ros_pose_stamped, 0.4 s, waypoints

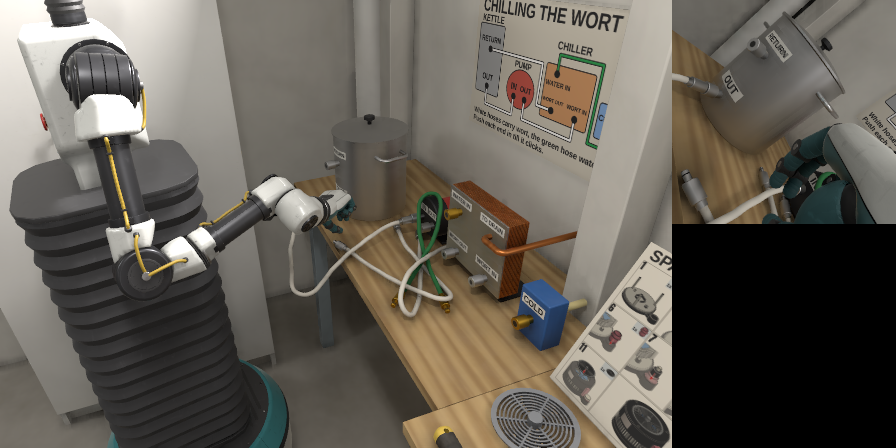R 442 -204 128, 47 14 -87, 64 63 45, 21, tips 15 29 123, 24 65 125, 7 65 124, -10 40 66, -21 39 59. Base. Camera -20 -1105 726, 38 77 -51, 88 -47 -5
pose: {position: {x: 0.4420, y: -0.2039, z: 0.1283}, orientation: {x: 0.396, y: 0.882, z: 0.168, w: 0.191}}
gripper: {position: 0.0209}
thumb: {thumb_x: 0.0152, thumb_y: 0.0294, thumb_z: 0.1235}
index: {index_x: 0.0237, index_y: 0.0655, index_z: 0.1248}
middle: {middle_x: 0.0065, middle_y: 0.0651, middle_z: 0.1245}
ring: {ring_x: -0.0102, ring_y: 0.0400, ring_z: 0.0658}
little: {little_x: -0.0214, little_y: 0.0391, little_z: 0.0592}
base: {forward: 0.0000, left: 0.0000, turn_left: 0.000}

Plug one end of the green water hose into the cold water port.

pose: {position: {x: 0.4641, y: -0.2330, z: 0.1401}, orientation: {x: 0.597, y: 0.755, z: 0.223, w: 0.156}}
gripper: {position: 0.0244}
thumb: {thumb_x: 0.0153, thumb_y: 0.0267, thumb_z: 0.1242}
index: {index_x: 0.0237, index_y: 0.0663, index_z: 0.1258}
middle: {middle_x: 0.0065, middle_y: 0.0658, middle_z: 0.1255}
ring: {ring_x: -0.0102, ring_y: 0.0410, ring_z: 0.0662}
little: {little_x: -0.0211, little_y: 0.0391, little_z: 0.0596}
base: {forward: 0.0000, left: 0.0000, turn_left: -0.001}
